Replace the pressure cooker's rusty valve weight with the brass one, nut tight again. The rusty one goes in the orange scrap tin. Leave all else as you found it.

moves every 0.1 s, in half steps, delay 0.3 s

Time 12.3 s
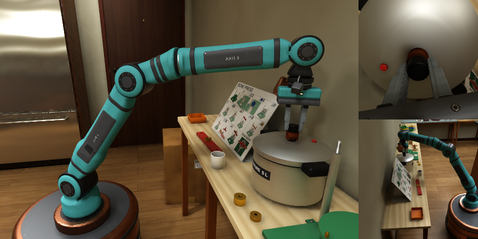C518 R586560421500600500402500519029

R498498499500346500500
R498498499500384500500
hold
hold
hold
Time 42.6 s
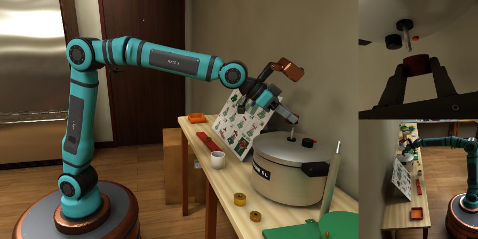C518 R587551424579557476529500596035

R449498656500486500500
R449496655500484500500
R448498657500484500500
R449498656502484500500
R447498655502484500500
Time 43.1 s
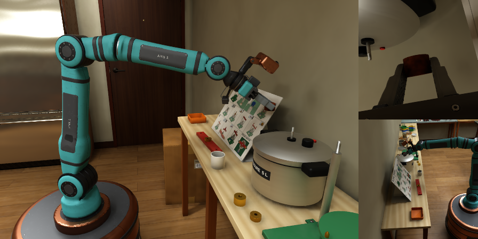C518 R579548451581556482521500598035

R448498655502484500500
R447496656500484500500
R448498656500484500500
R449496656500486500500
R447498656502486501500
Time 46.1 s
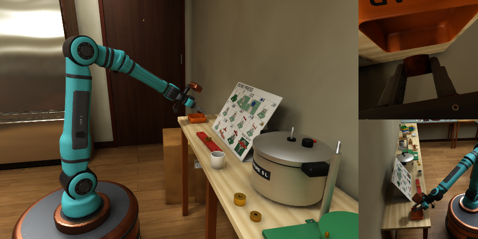C518 R531595603578557527468500595035

R493514505
R491530508
R490548510
R492554507
R496548502
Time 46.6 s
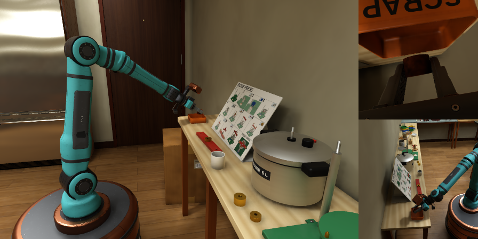C518 R530597604578557527467500594035

R497538500
R497524500
R497512500500500500510
R497504500500500500508
hold
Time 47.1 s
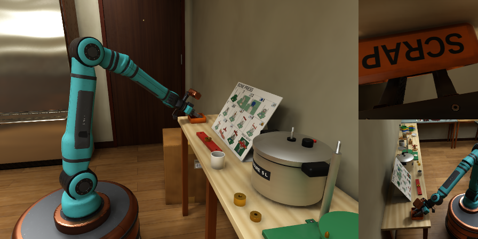C518 R529607605578557527467500594035

hold
hold
hold
R498472499
R498446499
R498408496
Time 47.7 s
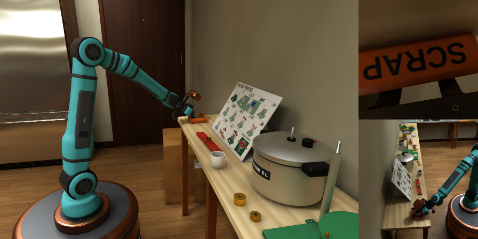C518 R529608605578557527467500594043

R498384493
R497368485500502500500
R497362472
R499364450501504498500
R499374428501506498500
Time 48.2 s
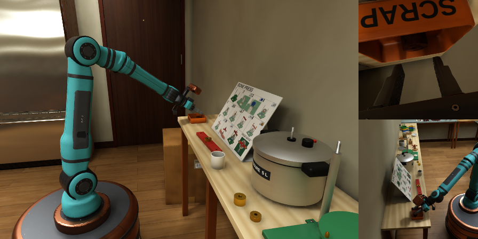C518 R529596604578557527467500594043

R500392403501508498500
R501412382500508500503
R502434366500510500500
R501456354498512499500
R502474348498512499500
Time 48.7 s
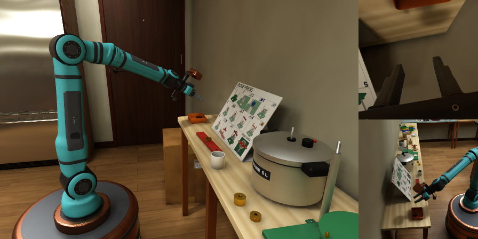C518 R530573593579556525470500595045

R502486345498512499500
R503492342500512500500
R501496342500514500503
R500496341500514500500
R500496340498514499500
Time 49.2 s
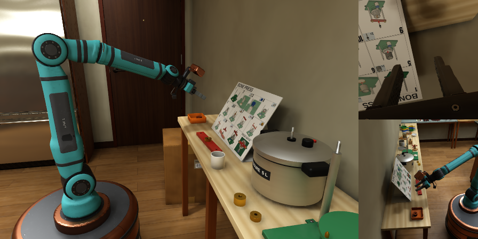C518 R531566566580556519477500597046

R502496340498514499500
R502498340498514499500
R503496342498514499500
R501496340500512500500
R500496341500512500500
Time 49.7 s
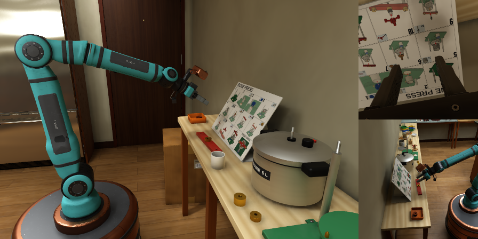C518 R531566536582556513485500599049

R501496340500512500503
R503496340498514499500
R503498339498514499500
R503498340498514499500
R502498340498514499500
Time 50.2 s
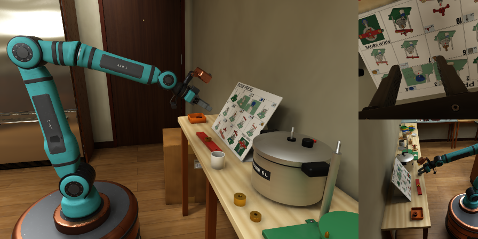C518 R532566507582556507492499600052

R502496339498514499500
R501496340500514500503
R501498339500512500500
R503498338500512500500
R504498339498512499500
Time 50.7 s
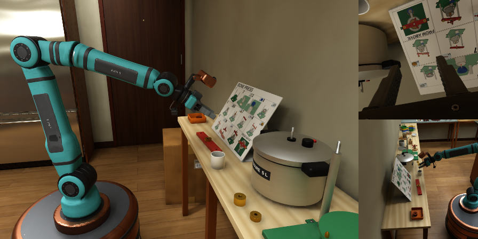C518 R533565477583556500500500600052

R504498340498514499500
R503500340498514499500
R503506341500514500500
R502516341500514500500
R500530346500512500503
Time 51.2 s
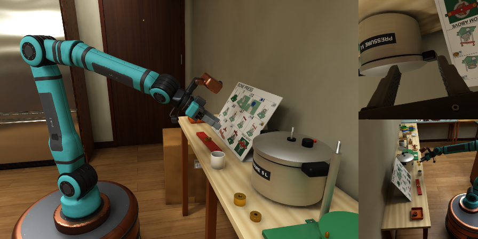C518 R534565447583556493508500600055

R502550353498512500500
R502570364498512500500
R502594384498510500500
R501614407500508500500
R499626433500506500500
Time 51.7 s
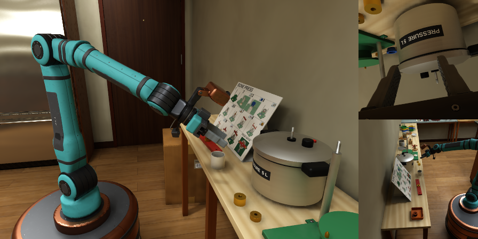C518 R534570419582556487516500599055

R499628455
R498614475
R498588488498502500500
R497556495
hold
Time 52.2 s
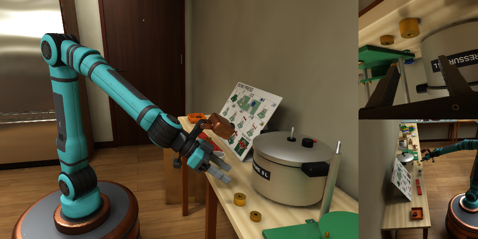C518 R535592403581556484520500598058

hold
hold
hold
hold
hold
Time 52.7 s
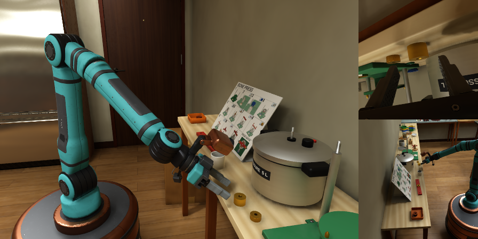C518 R535601402581556483520500598058

hold
hold
R500498502
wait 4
R515506496
R531516494500500500495
R546528490
R550532489500500500492
R546530490
R537524493
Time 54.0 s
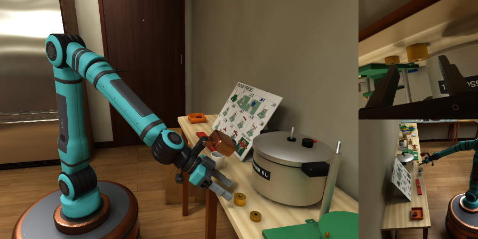C518 R537603402581556483521500598053

R525516495
hold
R504502499
R500498500500500500470
hold
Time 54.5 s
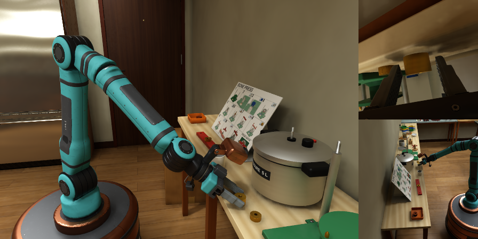C518 R545608400581556483521500598050

hold
hold
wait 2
R498472500
R498444500
R498404500
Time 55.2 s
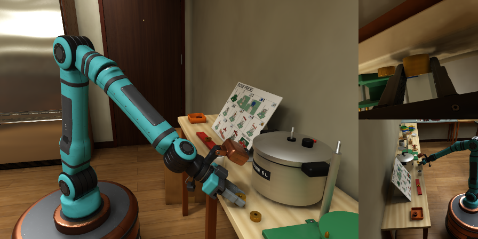C518 R546609400581556483521500598035

R498372502500502500500
R500352502500504498500
R502342502500506498500
R509340505500506498500
R523342511500506500500
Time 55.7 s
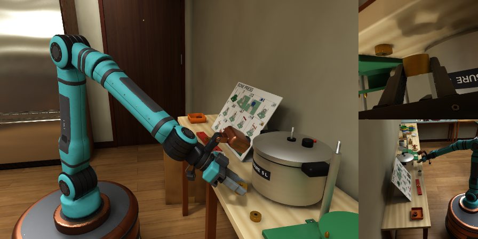C518 R546596400581556483521500598035

R542348519498508500500
R563360531498508500500
R586382543498508498500
R606402552500508498500
R622428560500508498500
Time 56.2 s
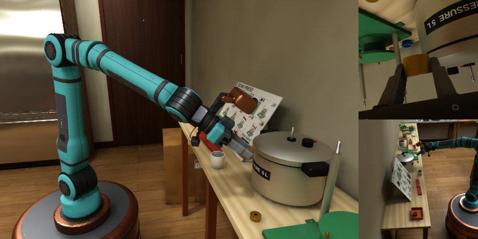C518 R550567402580556480524500597035

R630448563
R630472566500506498500
R623488562
R604500552
R579506541
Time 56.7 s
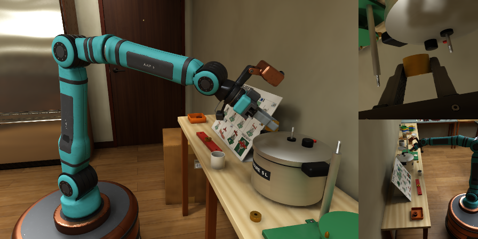C518 R571552411579556476529500596035

R547506525
hold
hold
hold
R498496500
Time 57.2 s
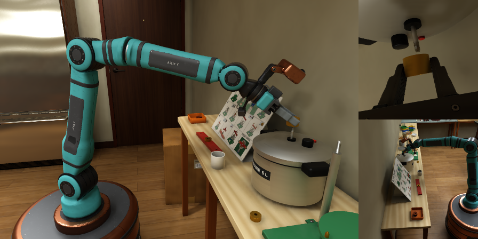C518 R588553420579556474531500595035

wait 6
R496498500
R494502500
R494506500
R496508500
R496510500
R498512500
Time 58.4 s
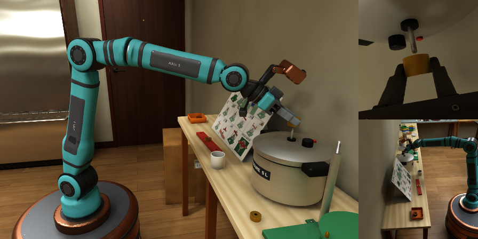C518 R589553420579556475531500595035

R496512500
R496512500
R496512500
R496510500
R496510500
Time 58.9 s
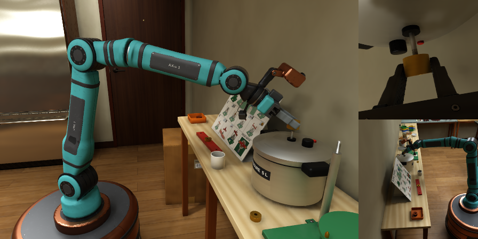C518 R588556420579556475530500595035

R496510500
R496510500
R496510500
R496510500
R496510500
